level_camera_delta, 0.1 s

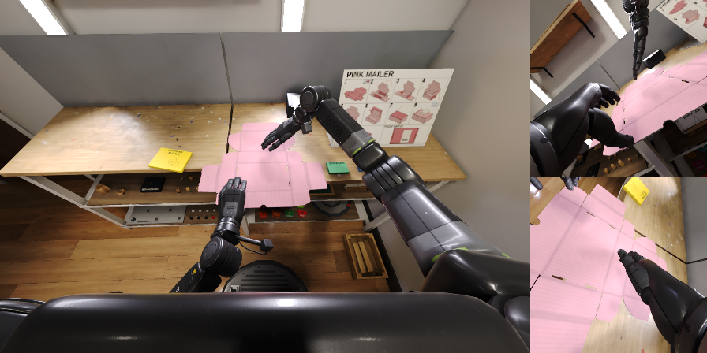R 93 517 481, 24 97 -5, -95 24 20, 30, tips 56 104 75, 27 143 97, 4 153 102, -17 145 97, -40 122 87. L -75 523 276, 2 79 62, -3 62 -79, 75, tips 15 -2 125, 21 -92 125, 4 -92 125, -13 -92 121, -27 -92 108. Base. Head 0 54. Camera 587, 0 83 56, 100 0 0

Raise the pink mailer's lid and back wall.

R491520508499492494499t500500499i500501499m500500500r500500500l500499500 L500506492512495500501t500500500i500500500m500500500r500501500l500499500 B500500500
